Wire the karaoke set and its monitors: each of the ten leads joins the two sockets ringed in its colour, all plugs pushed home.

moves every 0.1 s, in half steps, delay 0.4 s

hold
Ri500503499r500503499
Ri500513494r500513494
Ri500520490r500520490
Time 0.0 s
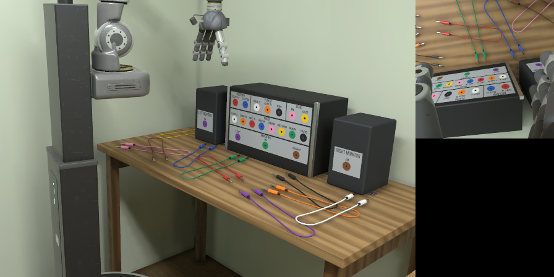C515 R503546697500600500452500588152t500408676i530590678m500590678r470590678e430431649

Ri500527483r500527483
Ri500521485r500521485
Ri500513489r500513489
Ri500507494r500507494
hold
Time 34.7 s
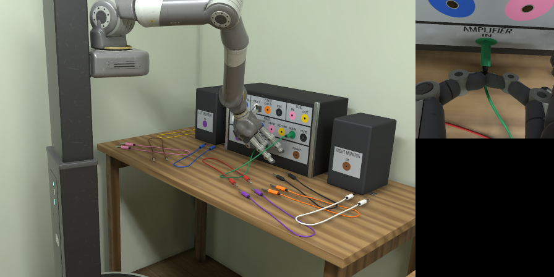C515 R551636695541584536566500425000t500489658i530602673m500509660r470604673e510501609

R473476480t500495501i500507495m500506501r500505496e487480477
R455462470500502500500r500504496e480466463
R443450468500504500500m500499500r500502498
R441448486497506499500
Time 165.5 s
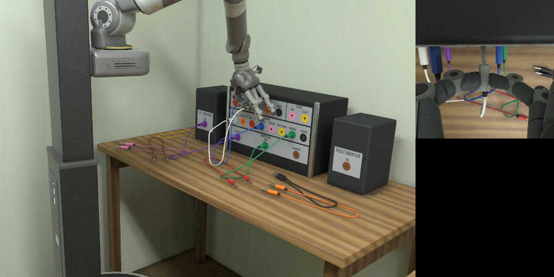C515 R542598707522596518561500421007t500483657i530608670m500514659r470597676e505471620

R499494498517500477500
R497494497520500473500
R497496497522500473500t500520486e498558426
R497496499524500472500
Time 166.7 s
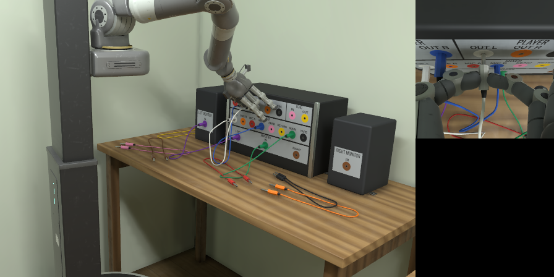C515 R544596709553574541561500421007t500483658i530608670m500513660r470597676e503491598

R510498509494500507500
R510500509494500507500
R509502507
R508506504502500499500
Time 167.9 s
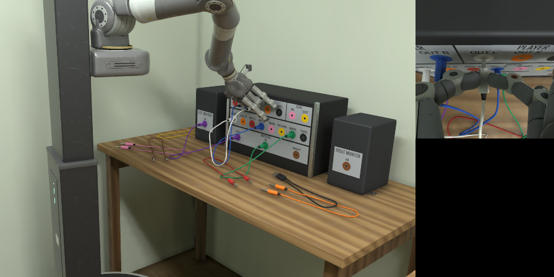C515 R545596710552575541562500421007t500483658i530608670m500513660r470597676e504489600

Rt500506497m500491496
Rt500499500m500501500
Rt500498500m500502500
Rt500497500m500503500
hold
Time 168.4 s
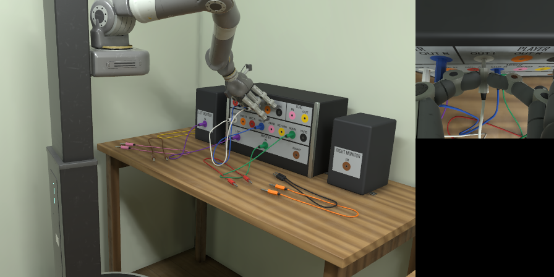C515 R545596710552575541562500421007t500483658i530608670m500513660r470597676e504489600

R497500499t500499500
R490494491
R481490484501498502500i500502499r500503498
R471494474501494502500t500501500i500509493r500515491
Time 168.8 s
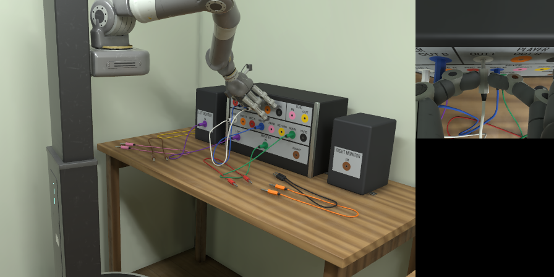C515 R546596710552575540561500421011t500481658i530608670m500515660r470597676e504489600

R469502469500492500500i500507495r500520488e478498465
R476512475500492500500r500518488e483512466
R483520483t500501500i500512490r500513490
R491514493i500509492r500505496
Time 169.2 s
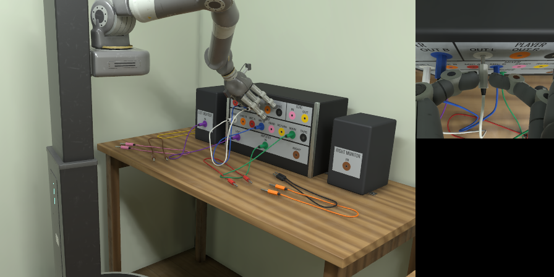C515 R543595708552575541562500421012t500480658i530609670m500516661r470597676e502488598

Ri500508493r500508493
Ri500505496r500505496
Ri500505496r500504497
Rt500504500i500504497m500495500
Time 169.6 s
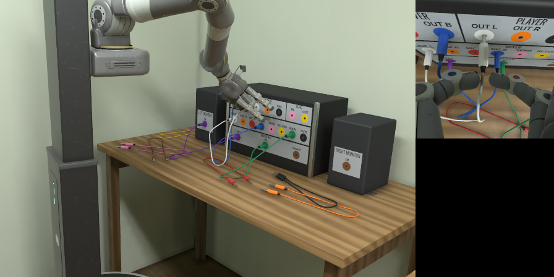C515 R538598703549575543566500425011t500481658i530618663m500516661r470618663e499490591

Rt500505500m500494500
Rt500505500
Rt500504500m500494499
R502500499t500504500m500494500
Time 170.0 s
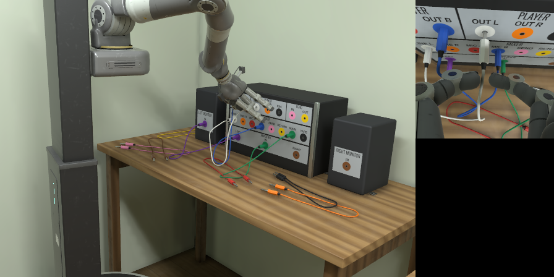C515 R537598703549575543566500425011t500482658i530623659m500516661r470624658e499490591

R508500505t500504500m500495500
R513498512t500502500m500494499
R519498516t500508495i500497503m500487491r500499500
R525498521t500515490i500493506m500475482r500496503
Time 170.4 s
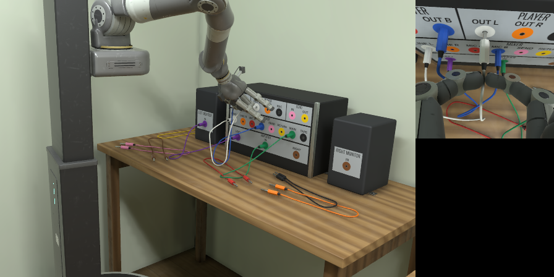C515 R537598703549575543566500425000t500486658i530624657m500510660r470624658e499490591

R530498523t500520486i500493506m500468474r500493506
R531500525i500492506r500493505
R522500518i500492506r500495504
Ri500492506m500469476r500495503
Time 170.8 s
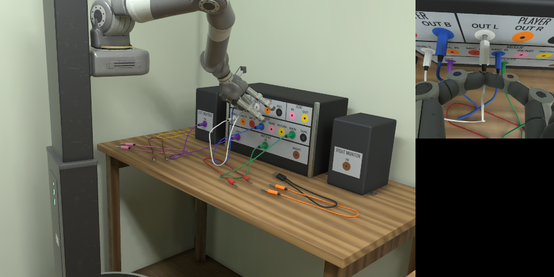C515 R539598704549576543565501424000t500488658i530624657m500508661r470623659e500489593

Ri500492505r500494504
Ri500492505
R520498514i500493504r500495503
R511498507t500512492i500502499m500478484r500502499
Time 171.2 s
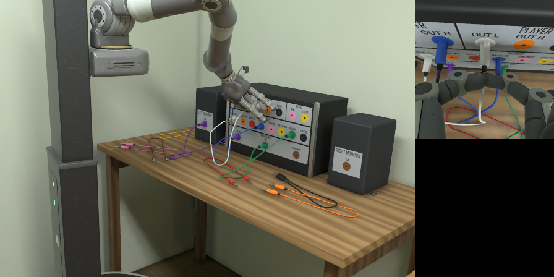C515 R541598706549576543566501425000t500489656i530613666m500508660r470612667e501489596

R504498499t500498499i500513491m500498495r500511492e497502497
R499500498t500489501i500519486m500512500r500516488e497502493
R497498497t500488501i500514489m500515500r500513490e497500493
R481490484498498501500t500488502i500508493m500514502r500509492e487488482
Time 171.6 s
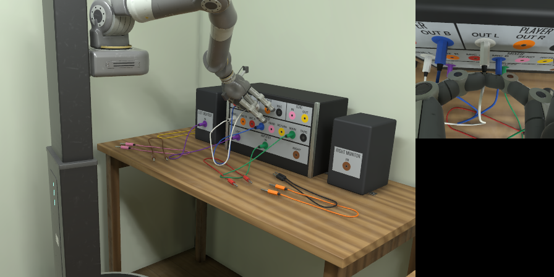C515 R541598706549575543566501425000t500489657i530604672m500508660r470606671e501489595

R461482465498496501500t500495501m500506501e472474470
R445478446496490501500r500503497e455452455
R440480431495480504500i500501499r500505496
R458492433493472505500
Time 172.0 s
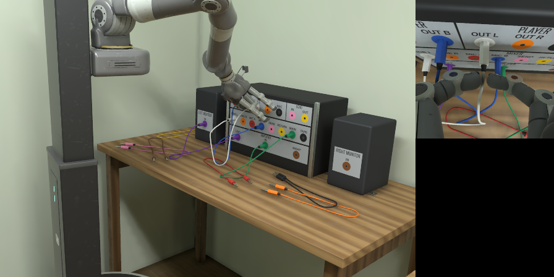C515 R540597705549575543566500425016t500479657i530622659m500519659r470622660e500489593

R478508442491468505500r500503497
R494520451489464506500
R508522452491464505500
R517522449493464503500
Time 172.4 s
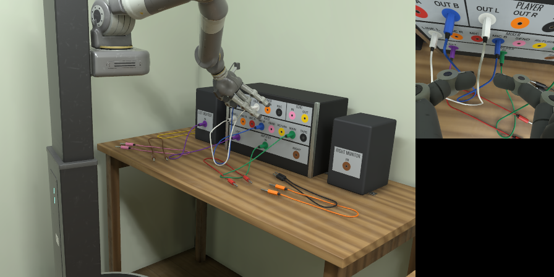C515 R530593694545577545572499430023t500476658i530624657m500522660r470622659e491480585

R523524442492464501500
R530526437492464501500
R534526432494464500500
R538528424496464500500
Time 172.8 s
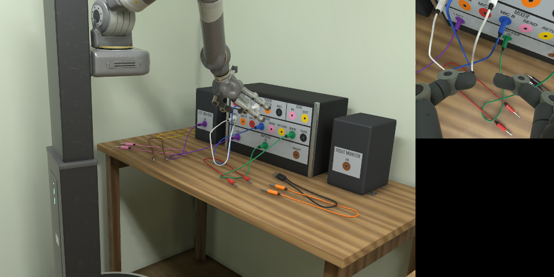C515 R527597683530581550587497451023t500476658i530624657m500522660r470625657e485466587

R543532420496464500500
R546536419495464498500
R551542419492464496500
R551548421490466497500
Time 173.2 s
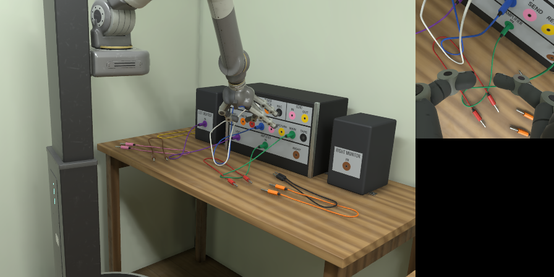C515 R535603666514584552598495482023t500476658i530624657m500522660r470625656e488462594

R550552423490468497500
R549554426490468495500
R547556427489466493500
R544554430489466493500
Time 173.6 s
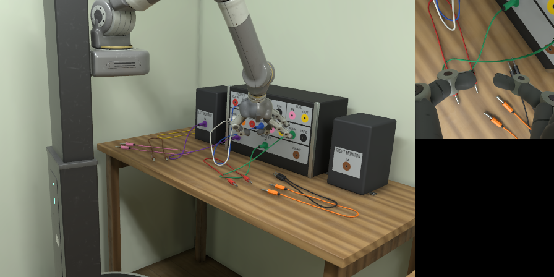C515 R545612648501586551599493511023t500476658i530624657m500522660r470625656e494471594

R540552431488466492500
R536546431490466491500
R531540435490468491500
R523534442493472492500
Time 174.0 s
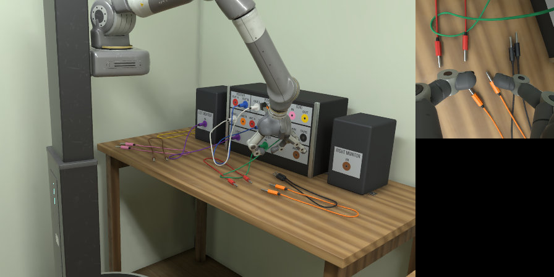C515 R554623633492589544594491534023t500476658i530625657m500522660r470625656e499483595

R515526456493476494500
R508512476496486495500
R502502495
hold
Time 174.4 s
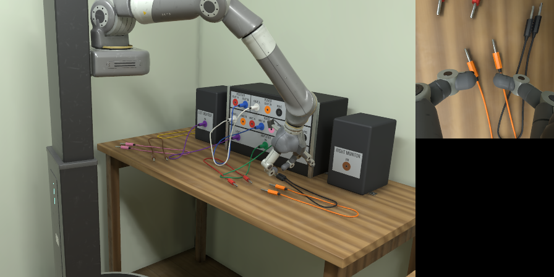C515 R563634616487593534579489560023t500476658i530625657m500522660r470625656e504500597

hold
hold
hold
hold
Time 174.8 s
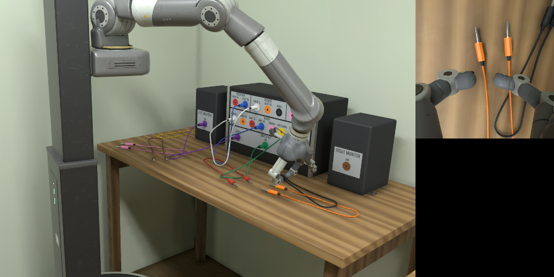C515 R564637611486594532573488567023t500476658i530625657m500522660r470625656e504502597

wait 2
R492522512507500508500
R484544521514500514500
R482556522516500513500
R485554516515500511500
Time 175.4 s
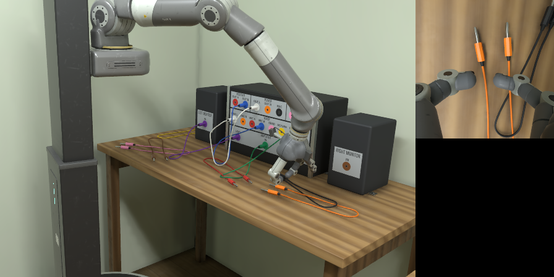C515 R564637611486594531574488567023t500476658i530625657m500522660r470625656e504502597

R489546511509500507500
R496534506503500503500
R499518503
hold
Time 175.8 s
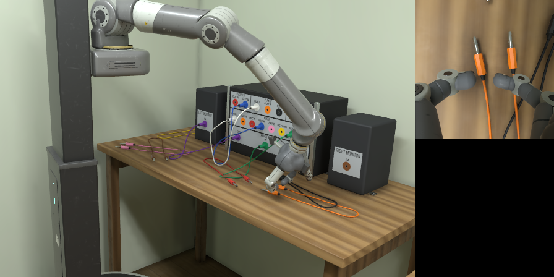C515 R561647616477588541575489566023t500476658i530625657m500522660r470625656e505520599

hold
Rt500503501m500495500
R500506500502500499500
Rt500503501m500495500
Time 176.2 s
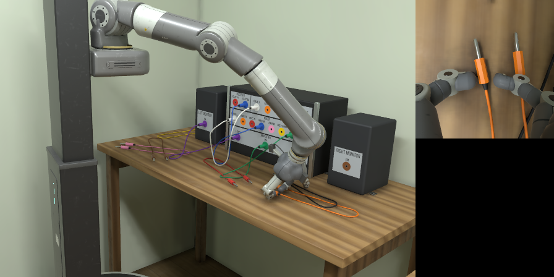C515 R560651616476587543575489565022t500477657i530625657m500522660r470625656e505525600

Rt500503501m500495500
Rm500495500
Rt500503501m500499500
Rt500501499i500499501m500495497r500499501
Rt500508495i500496504m500483490r500493506
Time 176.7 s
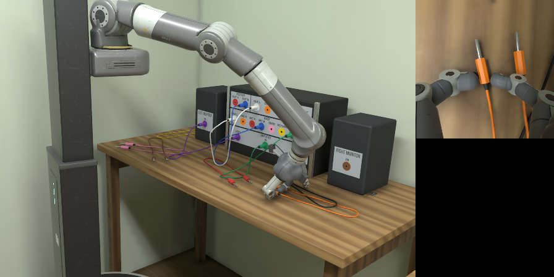C515 R560652616475587543575489565014t500479657i530625657m500517660r470625656e505526600

Rt500515491i500493506m500473482
Rt500519490i500492506m500471480r500493506
R499504503500500500500t500519489i500492506r500492506
Rt500520489i500492506m500470479r500492506
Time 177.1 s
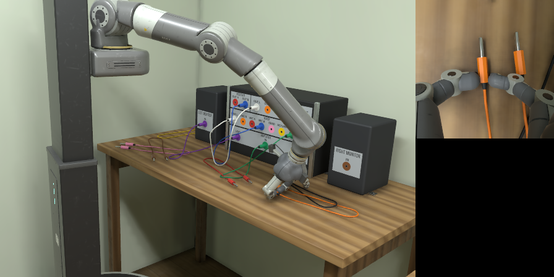C515 R560652616476587543575489565010t500481657i530624657m500515660r470625657e505526600

Rt500521488i500492505r500492506
Ri500492505m500469478r500492506
Ri500492505
R495492504t500521487i500492505r500492506
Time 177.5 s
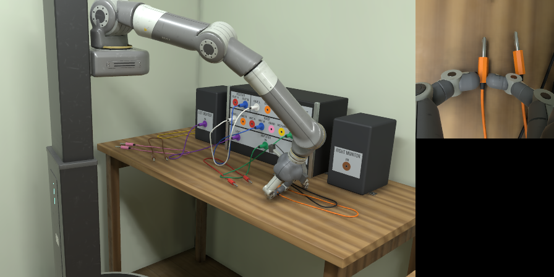C515 R560651616476587543575488565008t500481657i530616664m500512659r470620661e505525600

R492468507499502503500i500492505m500468477
R487444511498504501500t500521487i500491504m500469477r500492505
R477430519497506497500t500518490i500493503m500473482r500492505
R465430526494510496500t500515491i500495502m500477485r500492505
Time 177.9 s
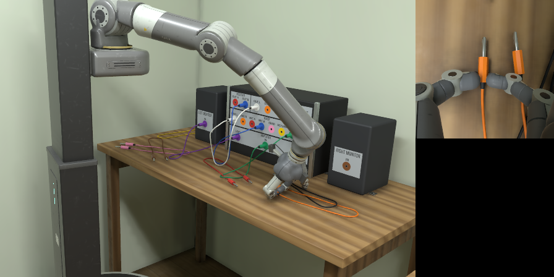C515 R560651616477587543575488565007t500482658i530605671m500512660r470617663e505524599

R459436533494514496500t500513492i500497501m500480487r500492505
R453442539494516496500t500515490i500499501m500476484r500492505
R449446545492516496500t500515491i500499501m500477485r500494503
R445450553492518496500m500477484r500497501
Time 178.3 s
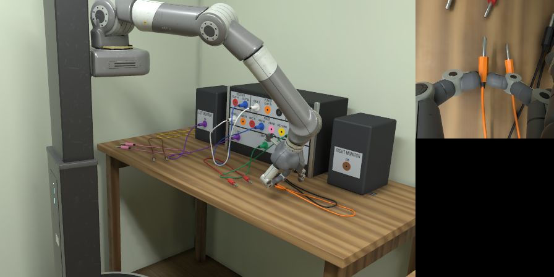C515 R557641619479588543577488563007t500482659i530596676m500512661r470608669e504509596

R440452561492522496500t500517489i500500499m500474481
R437452566493524498500t500519488i500501499m500471479r500498500
R437452571495524498500t500521486m500468476r500497501
R440452574495524498500t500522485m500467474
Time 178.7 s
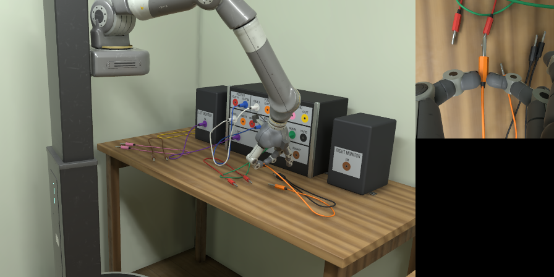C515 R547628627487591539583488554007t500482659i530594677m500512661r470599675e499484594

R443450577496524500500
R449450579498526501500
R454452581501526502500
R459452584503526501500
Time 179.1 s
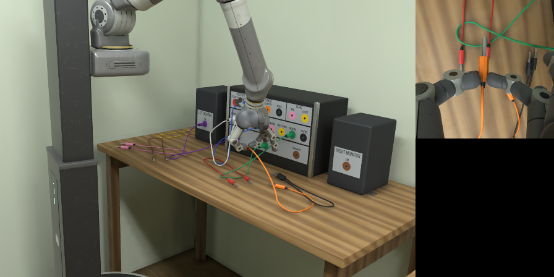C515 R534617642497593536592488538007t500482659i530594676m500512661r470595676e494465600

R464452586503526501500
R467452589504528500500
R472456592509530501500
R477464588511532500500
